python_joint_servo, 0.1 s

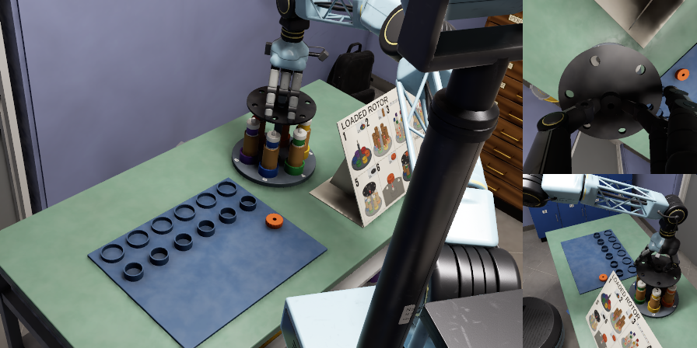R joints 15 65 37 53 -34 72 -144, 952 -1 1091, -1 1 -100, -93 36 2, 32, tips 0 -27 175, 30 98 175, 0 28 178, -30 98 176. Torso joints 666. Camera -465 525 2007, 74 -26 -62, -25 -96 10
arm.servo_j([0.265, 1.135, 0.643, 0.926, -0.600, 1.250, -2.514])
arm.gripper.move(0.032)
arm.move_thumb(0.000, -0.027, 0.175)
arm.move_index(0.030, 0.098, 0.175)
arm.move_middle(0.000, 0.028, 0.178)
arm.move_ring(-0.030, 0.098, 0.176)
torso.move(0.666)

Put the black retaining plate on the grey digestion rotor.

arm.servo_j([0.263, 1.148, 0.640, 0.922, -0.602, 1.246, -2.520])
arm.gripper.move(0.017)
arm.move_thumb(0.000, -0.002, 0.166)
arm.move_index(0.030, 0.098, 0.176)
arm.move_middle(0.000, -0.013, 0.160)
